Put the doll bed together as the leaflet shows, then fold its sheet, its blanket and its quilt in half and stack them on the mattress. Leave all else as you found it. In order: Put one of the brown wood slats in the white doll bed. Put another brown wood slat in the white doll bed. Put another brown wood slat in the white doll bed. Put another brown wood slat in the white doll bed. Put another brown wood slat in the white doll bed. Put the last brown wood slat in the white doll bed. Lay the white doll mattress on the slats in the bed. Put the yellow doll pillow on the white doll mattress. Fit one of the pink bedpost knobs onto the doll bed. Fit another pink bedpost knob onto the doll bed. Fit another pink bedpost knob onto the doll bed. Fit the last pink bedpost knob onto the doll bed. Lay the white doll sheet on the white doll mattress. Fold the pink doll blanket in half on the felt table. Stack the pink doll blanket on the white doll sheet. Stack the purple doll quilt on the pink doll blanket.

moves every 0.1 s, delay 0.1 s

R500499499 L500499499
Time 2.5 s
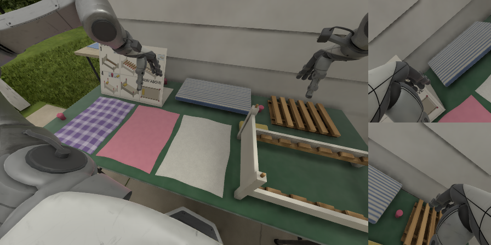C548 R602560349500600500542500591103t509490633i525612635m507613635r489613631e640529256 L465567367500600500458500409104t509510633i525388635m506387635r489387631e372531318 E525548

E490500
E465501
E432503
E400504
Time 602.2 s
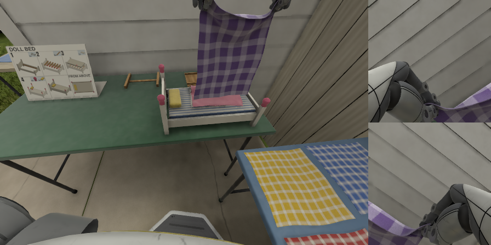C548 R565512373493589545490455589000t518546633i526555636m507547633r488551632e624480260 L512510367497589545510545411000t517458633i526449635m505451634r489449631e439455286 E506548

R498507490498500500500t504531484e500499497 L498506490498500500500t503471486
R498507491498500499500t504531484 L498506491498500500500t503471486
R497506491498500499500t504531484 L498505492498500500500t503471486
R497505493t504531484 L498504492t503471486
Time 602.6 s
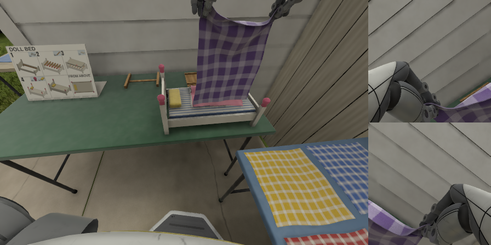C548 R564515369494590542490457590000t518546633i526555636m507547633r488551632e624480258 L512513364497590543510543410000t517458633i526449635m505451634r489449631e438455286 E506548

R498504494499500500500t504531484 L498504493499500500500t503472486
R499503494t504531484 L498503495t503472486
R499502495499500500500t504531484 L498501496499500500500t503471486
R498501497t504531484 L498501496t503472486
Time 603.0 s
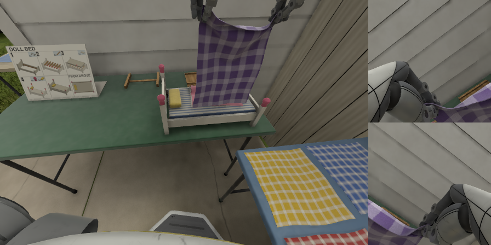C548 R564517367494591541490458590000t518546633i526555636m507547633r488551632e625480257 L512515361497591542510542410000t517458633i526449635m505451634r489449631e437455285 E506548

R498501498t504531484 L498501497499500499500t503472486
R498500498t504531484 Lt503472486e502499499
Rt504531484 Lt503472486
Rt504531484 L499499498t503472486
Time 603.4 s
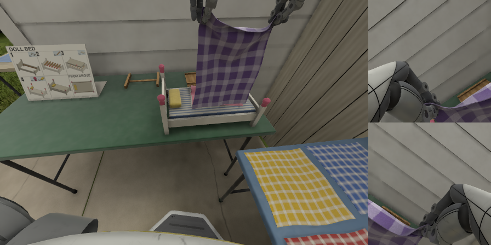C548 R564518367494591541490459591000t518546633i526555636m507547633r488551632e626481256 L511516361498591541510541409000t517458633i526449635m505451634r489449631e437455285 E506548

Rt504531484 Lt503472486
Rt504531484 Lt503472486
Rt504531484 Lt503472486
Rt504531484 Lt503472486
Rt504531484 Lt503472486
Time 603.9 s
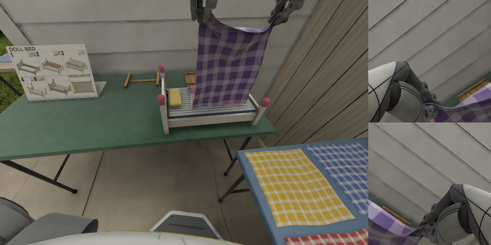C548 R564518367494591541490459591000t518546633i526555636m507547633r488551632e625481256 L511516360498591541510541409000t517458633i526449635m505451634r489449631e437455284 E506548

Rt504531484 Lt503472486
R499500499t504531484 L499500499t503472486
R499502499t504531484 L499501499t503472486
R499504499t504531484 L499503499t503472486
R498504499t504531484 L498505499t503472486
R498505499t504531484 L498506499t503472486
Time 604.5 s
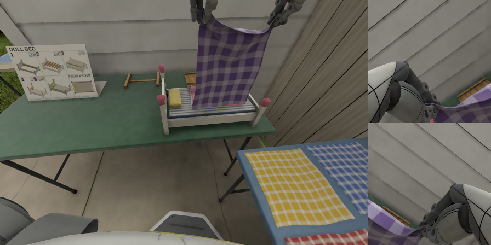C548 R564519367494591541490459591000t518546633i526555636m507547633r488551632e626481257 L512517360498591541510541409000t517458633i526449635m505451634r489449631e438455285 E506548

R499506499t504531484 L498506499t503472486
R499507500499500500500t504531484 L499507500t503472486
R499508501t504531484 L499508501t503472486
R498508503t504531484 L498508503499500500500t503472486
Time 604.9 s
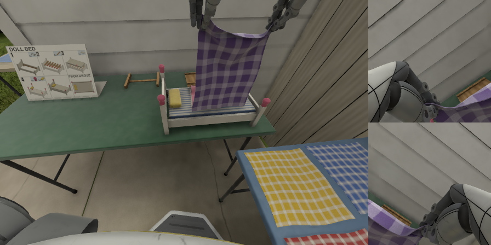C548 R564522367494591540490459591000t518546633i526555636m507547633r488551632e626481257 L511520361498591541510541409000t517458633i526449635m505451634r489449631e438455286 E506548

R498507504t504531484 L498508504t503472486
R498507505499500499500t504531484 L498508505499500500500t503472486
R498508506t504531484 L498508506499500500500t503472486
R498508507499500500500t504531484 L498509508t503472486
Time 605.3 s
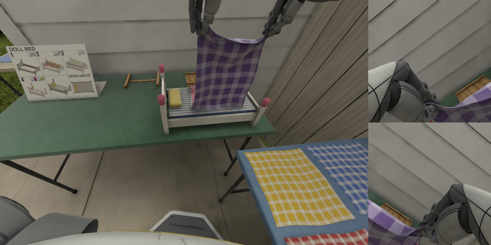C548 R564526369494592539490460591000t518546633i526555636m507547633r488551632e625481260 L511524363497592539510539409000t517458633i526449635m505451634r489449631e439456288 E506548

R498509508499500500500t504531484 L498509509499500500500t503472486
R498509510499500500500t504531484e493498512 L498509509t503472486
R497509510499500500500t504531484 L497509510499500499500t503472486
R497508510t504531484 L497510510499500499500t503472486
